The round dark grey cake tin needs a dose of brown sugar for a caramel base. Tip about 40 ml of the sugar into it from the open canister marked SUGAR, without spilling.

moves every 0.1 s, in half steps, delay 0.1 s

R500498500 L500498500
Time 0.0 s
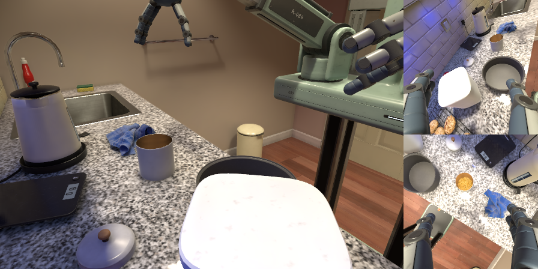C524 R478506429487597479408496539126t500425646i512574647m488574647e507458448 L550511325419555518546542578126t500575645i512426647m488426647e612484334

R500502500
R498510499498498501500
R497530497491496502500
R493554494483492501500
R490578491477488502500
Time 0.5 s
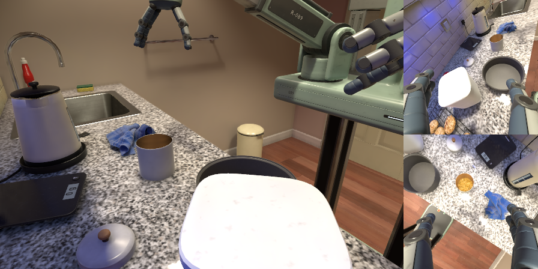C524 R478509429487596476407497538126t500425646i512574647m488574647e507460449 L550511325419555518546542578126t500575645i512426647m488426647e612484334

R489592489472486503500
R488600484472486505500
R488602484469486506500
R488602482469486508500
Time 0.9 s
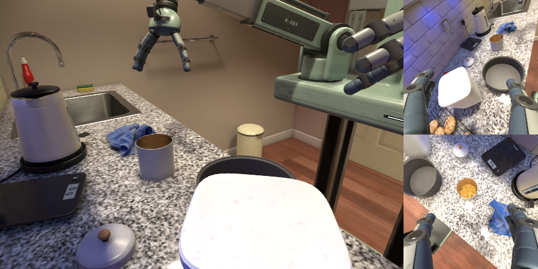C524 R476525426488591460405501530126t500425646i512574647m488574647e506474455 L550511325419555518546542578126t500575645i512426647m488426647e612484334

R488600482469486508500
R489598478469486508500
R488598476467486507500
R490592476469488508500
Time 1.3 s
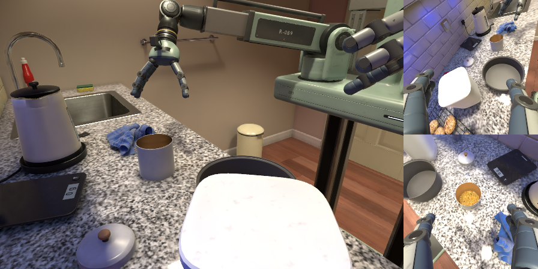C524 R474542422489581443402502521126t500425646i512574647m488574647e505494460 L550511325419555518546542578126t500575645i512426647m488426647e612484334

R490584476471488508500
R493566481477492508500
R496544486484494506500
R498522493
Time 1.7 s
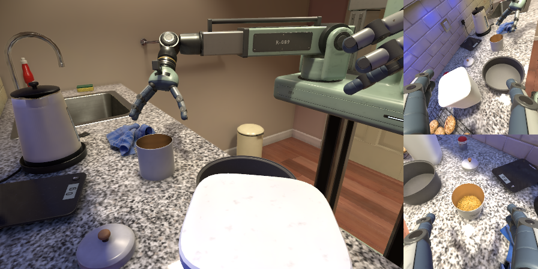C524 R472556418490570429401500515126t500425646i512574647m488574647e503511464 L550511325419555518546542578126t500575645i512426647m488426647e612484334

R499508498496498501500
hold
hold
hold
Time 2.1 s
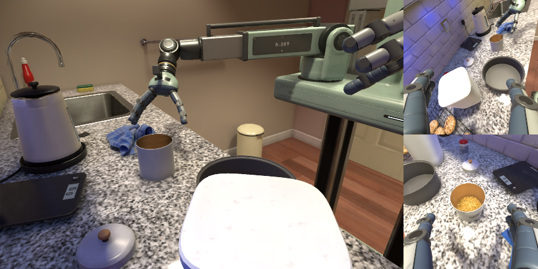C524 R472558418490568427401500513126t500425646i512574647m488574647e503515465 L550511325419555518546542578126t500575645i512426647m488426647e612484334

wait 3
R501498498
hold
hold
R500498500
hold
hold
R499504496
R499514489t500501500i500499500m500499500
R499534473498500501500t500511500i500489500m500489500
R496554455494500500500t500505502i500496501m500496501
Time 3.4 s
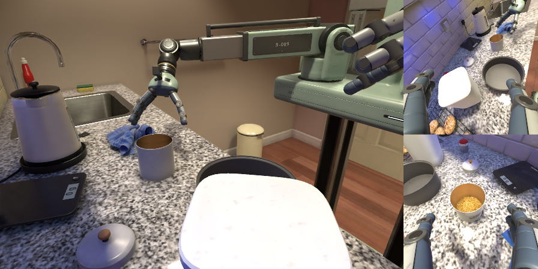C524 R472559417490568427401500513126t500425646i512573647m488573647e503516464 L550511325419555518546542578126t500575645i512426647m488426647e612484334

R495566443491500502500t500503499i500497499m500497499
R492568440t500501499i500497499m500497499
R493560442496500501500i500497499m500497499
R494550448t500503500i500497500m500497500
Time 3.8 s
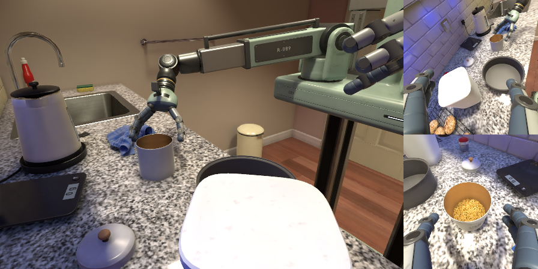C524 R471569408490565425401500513117t500432646i512566647m488566647e502526458 L550511325419555518546542578126t500575645i512426647m488426647e612484334

R495536459t500504501i500496501m500496501
R497522474t500512502i500490502m500490502
R497510487t500503501i500497501m500497501
Rt500509501i500492501m500492501
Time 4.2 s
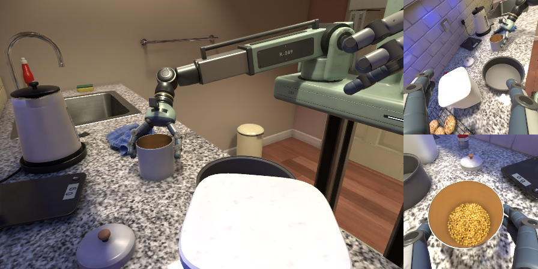C524 R470576401490564424401500513105t500438647i512560648m488560648e500532452 L550511325419555518546542578126t500575645i512426647m488426647e612484334

R501500498t500495498i500505498m500505498
Ri500504498m500504498
Ri500499499m500499499
hold
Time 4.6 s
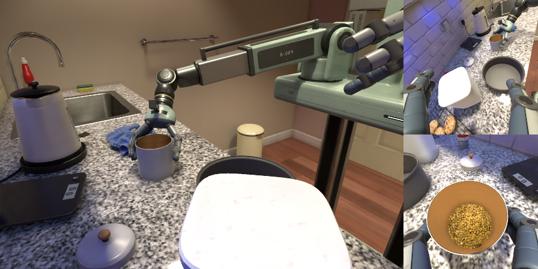C524 R470577400490564424401500513105t500438646i512560647m488560647e500533451 L550511325419555518546542578126t500575645i512426647m488426647e612484334

Ri500495500m500495500
Ri500495500m500495500
Ri500495500m500495500
Ri500495500m500495500
Ri500495500m500495500
Ri500495500m500495500
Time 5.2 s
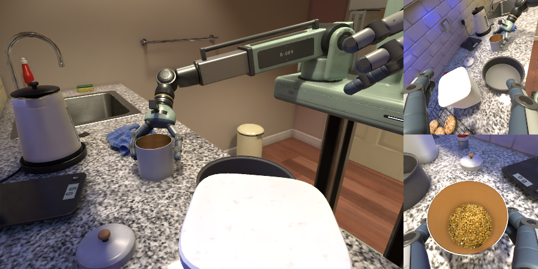C524 R470577400490565424401500513099t500435645i512551647m488551647e500533451 L550511325419555518546542578126t500575645i512426647m488426647e612484334

Rt500502500i500499500m500499500
Rt500511501i500497500m500497500
Rt500518501i500491500m500491500
Rt500523501i500485500m500485500
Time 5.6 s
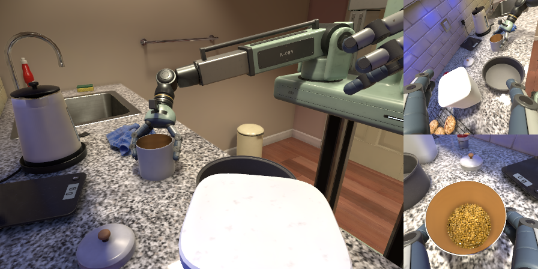C524 R470577400490565424401500513091t500441646i512549647m488549647e500533451 L550511325419555518546542578126t500575645i512426647m488426647e612484334

Rt500521500i500484499m500484499
Rt500523500i500481499m500480499
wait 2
R500490500
R500478500
R501446496
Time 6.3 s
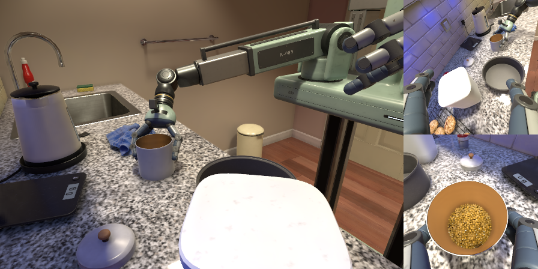C524 R470576400490565424401500513088t500443645i512548647m488549647e500532451 L550511325419555518546542578126t500575645i512426647m488426647e612484334

R505416489501498502500
R511394474504492507500
R520392460511484513500
R526406443514478518500
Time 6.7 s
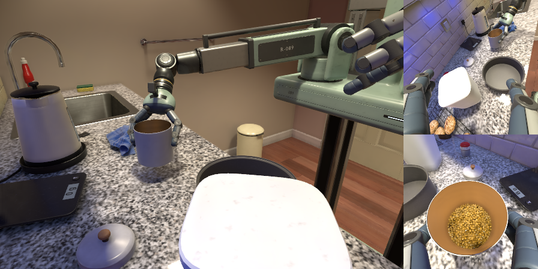C524 R471563397490566425401497511088t500444645i512548647m488549647e501523450 L550511325419555518546542578126t500575645i512426647m488426647e612484334

R533424433517474521500
R537446427516470525500
R539458426517470528500
R541470428517470530500
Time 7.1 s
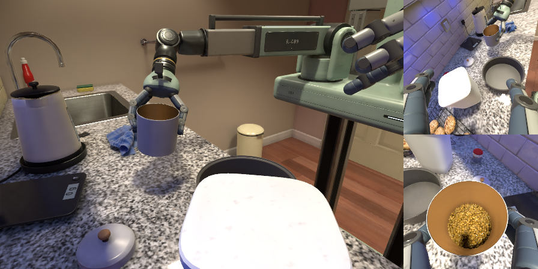C524 R477551386492572431401484494088t500443645i512548647m488549647e504509439 L550511325419555518546542578126t500575645i512426647m488426647e612484334

R542478431515472529500
R542484433514472531500
R543488437514474533500
R545490444513476537500
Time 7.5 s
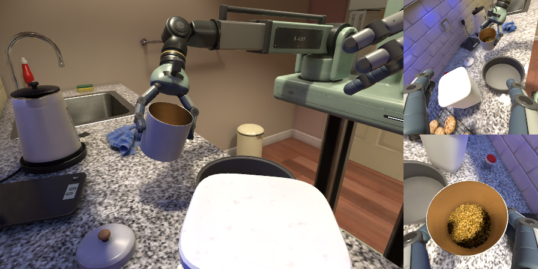C524 R484548374490576436408468476088t500443645i512548647m488549647e511503426 L550511325419555518546542578126t500575645i512426647m488426647e612484334

R545494450512480539500
R545498457511484541500
R544500462513488541500
R540502470513492543500
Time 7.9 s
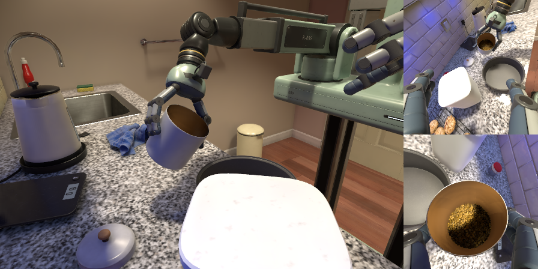C524 R491547365480577440422450462088t500443645i512548647m488548647e522502417 L550511325419555518546542578126t500575645i512426647m488426647e612484334

R536504477512496545500
R527508487510498544500
R519512493510498544500
R513514497510500544500
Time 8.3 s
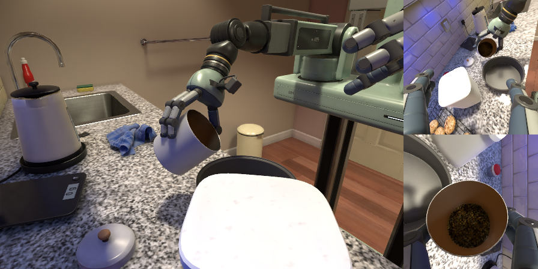C524 R497549362461574445438435456088t500443645i512548647m488548647e537505412 L550511325419555518546542578126t500575645i512426647m488426647e612484334

R513514499512500545500
R513510499512500545500
R515510498512500545500
R516510496510500546500
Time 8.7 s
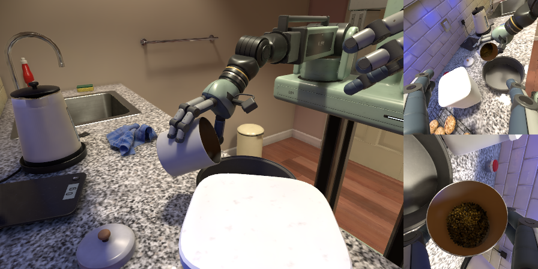C524 R498551361443565450457424451088t500443645i512548647m488548647e549511411 L550511325419555518546542578126t500575645i512426647m488426647e612484334

R518510497510500546500
R518508497510500544500
R518506497511500543500
R518500497510500538500t500525499
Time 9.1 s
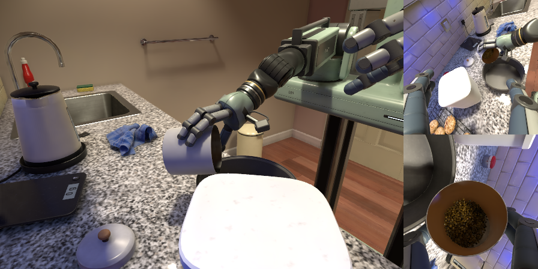C524 R501553361427550453478418447088t500443645i512548647m488548647e559519409 L550511325419555518546542578126t500575645i512426647m488426647e612484334

R516494496509500534500
R515490498508500531500
R513490497507500527500
R509492498507500521500
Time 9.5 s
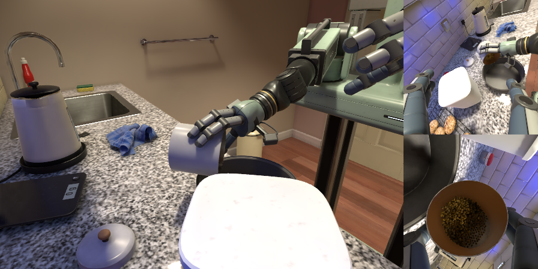C524 R503553360418537455495418442088t500443645i512548647m488548647e566525408 L550511325419555519546542578126t500575645i512426647m488426647e612484334

R504494499504500514500
R502496501
hold
hold
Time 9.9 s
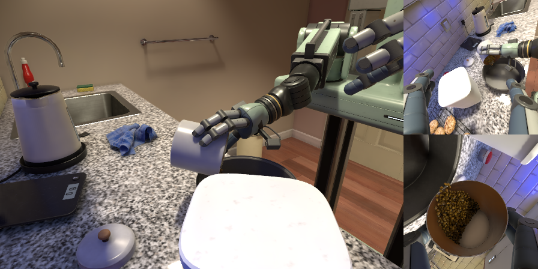C524 R504552360416531456501420441088t500443645i512548647m488548647e568528407 L550511325419555519546542578126t500575645i512426647m488426647e612484334

hold
hold
hold
hold
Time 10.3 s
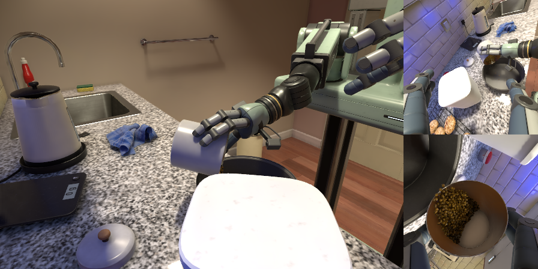C524 R504552360416531456501420441088t500443645i512548647m488548647e568528407 L550511325419555519546542578126t500575645i512426647m488426647e612484334

hold
R504496501502500507500
R506494500503500513500
R509494498503500518500
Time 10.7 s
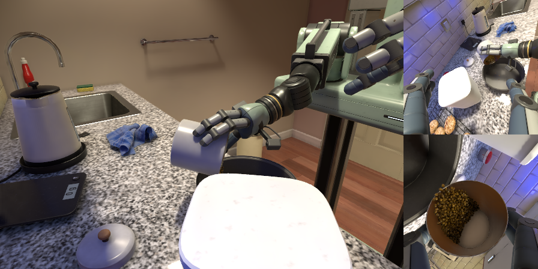C524 R504552360415530456503420440088t500443645i512548647m488548647e568528407 L550511325419555519546542578126t500575645i512426647m488426647e612484334

R509494498504500516500
R506496500503500511500
R502496501
hold
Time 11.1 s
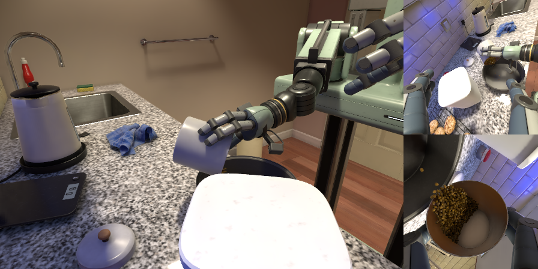C524 R506551359413524457509422439088t500443645i512548647m488548647e570531407 L550511325419555519546542578126t500575645i512426647m488426647e612484334

hold
hold
hold
hold
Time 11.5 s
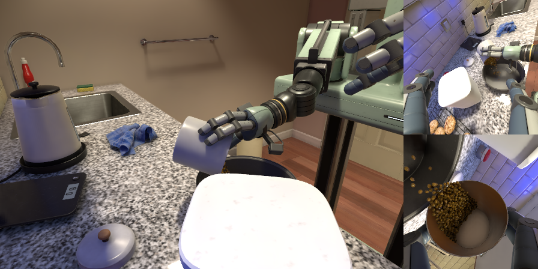C524 R505551359413523457510422439088t500443645i512548647m488548647e571531407 L550511325419555519546542578126t500575645i512426647m488426647e612484334

R502496501501500502500
R502496501501500504500
hold
hold
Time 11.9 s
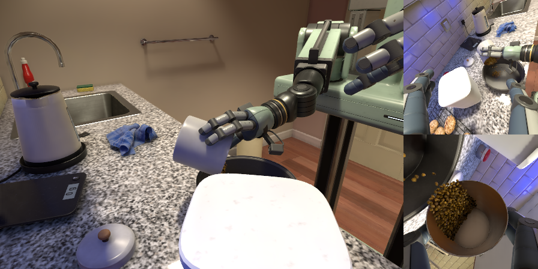C524 R506551359413522457511422438088t500443645i512548647m488548647e571531407 L550511325419555519546542578126t500575645i512426647m488426647e612484334

hold
hold
hold
hold
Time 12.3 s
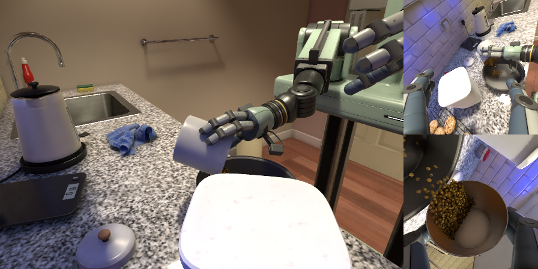C524 R506551359413522457511422438088t500443645i512548647m488548647e571531407 L550511325419555519546542578126t500575645i512426647m488426647e612484334

hold
hold
hold
hold
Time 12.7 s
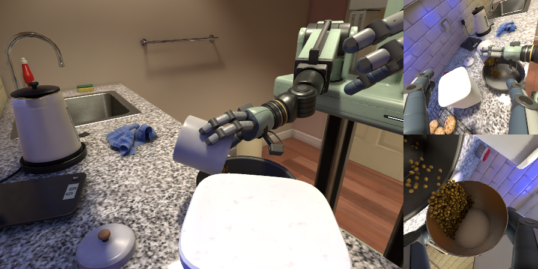C524 R506551359413522457511422438088t500443645i512548647m488548647e571531407 L550511325419555519546542578126t500575645i512426647m488426647e612484334

hold
R497500503498500493500
R493502504496500484500
R486504504493500473500
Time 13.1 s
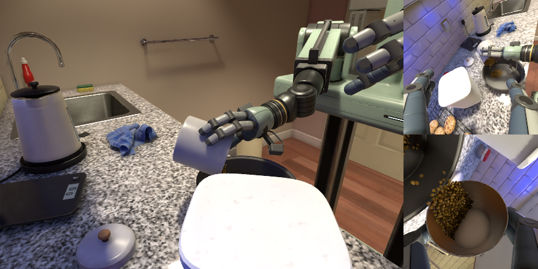C524 R506551359413523457509421439088t500443645i512548647m488548647e571531407 L550511325419555519546542578126t500575645i512426647m488426647e612484334

R482504505491500464500
R479506507491500458500
R479504507489500457500
R480498505489500457500
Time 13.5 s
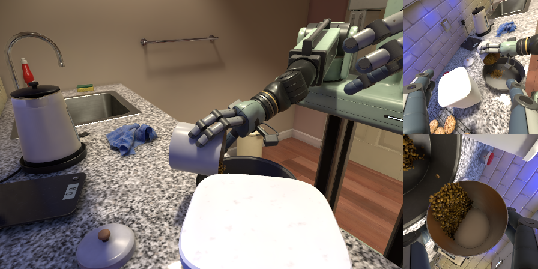C524 R503553360419539456492419443088t500443645i512548647m488548647e566526408 L550511325419555519546542578126t500575645i512426647m488426647e612484334

R480492505489500457500
R482486503490500456500
R484484504488498455500
R486484504488498455500
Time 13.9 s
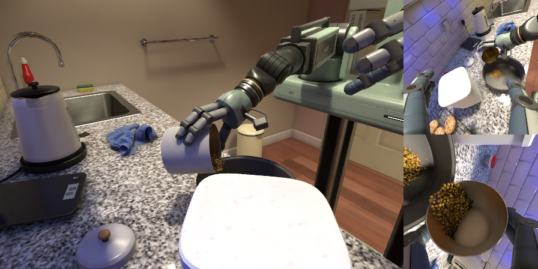C524 R499553361432556453471420448088t500443645i512548647m488548647e558518409 L550511325419555519546542578126t500575645i512426647m488426647e612484334

R489484503488498455500
R489484503490500456500
R489482501489500457500
R491480504489500457500
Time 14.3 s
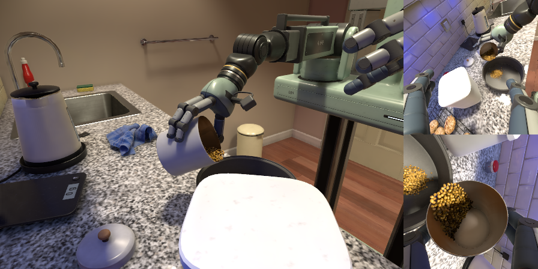C524 R498551362449569448450427453088t500443645i512548647m488548647e548510411 L550511325419555519546542578126t500575645i512426647m488426647e612484334

R490478506487500457500
R483480510488500455500
R473486515488502455500
R464490525489504457500
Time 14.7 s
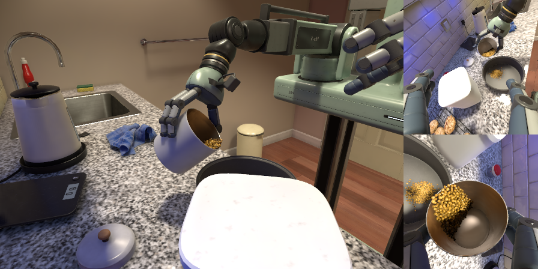C524 R496548362468576443432440458088t500443645i512548647m488548647e536504413 L550511325419555519546542578126t500575645i512426647m488426647e612484334

R460492532489508459500
R458494540489512459500
R456496546488516461500
R456500552487520463500
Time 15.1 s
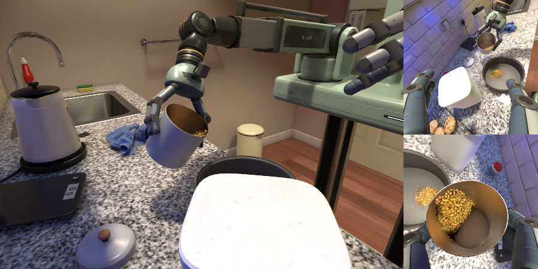C524 R489547368484578439417456465088t500444645i512548647m488548647e522502417 L550511325419555519546542578126t500575645i512426647m488426647e612484334

R457504557487524465500
R460506561486526467500
R459510565484528468500
R460514570483528470500
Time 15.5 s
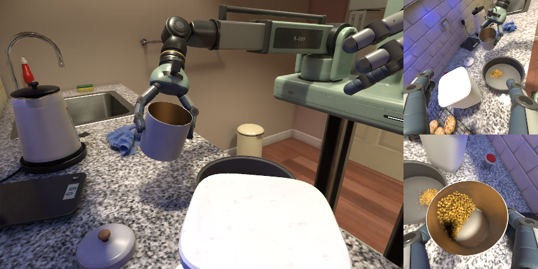C524 R482548377491575435406472481088t500444645i512548647m488548647e511503426 L550511325419555519546542578126t500575645i512426647m488426647e612484334

R461522572483528472500
R463532573485528473500
R465542573484528475500
R469562568484526477500
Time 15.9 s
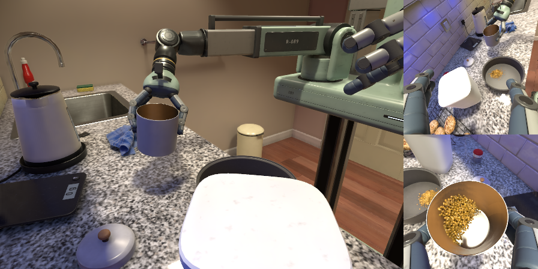C524 R475553389492570429401488499088t500444645i512548647m488548647e504509439 L550511325419555519546542578126t500575645i512426647m488426647e612484334

R473580561485524481500
R481592545489518487500
R489592530
R496576515
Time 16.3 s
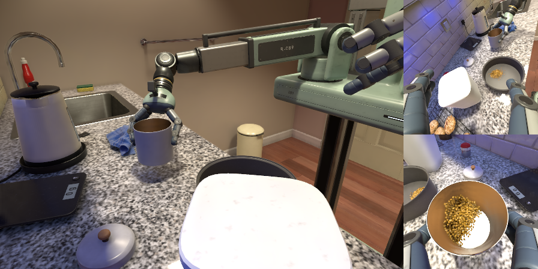C524 R471567399490565424401499512088t500444645i512548647m488549647e501522450 L550511325419555518546542578126t500575645i512426647m488426647e612484334

R498556508
R499532502
R500516500500500500500
hold
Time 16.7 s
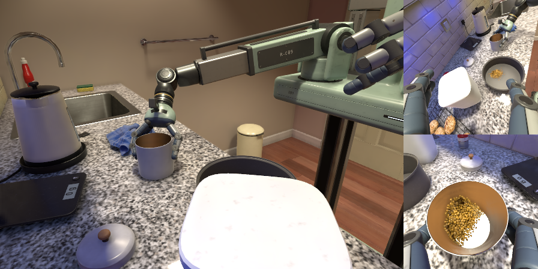C524 R470576400490565424401500513088t500444645i512548647m488549647e500532452 L550511325419555518546542578126t500575645i512426647m488426647e612484334

hold
hold
hold
R500500500t500524500m500481499
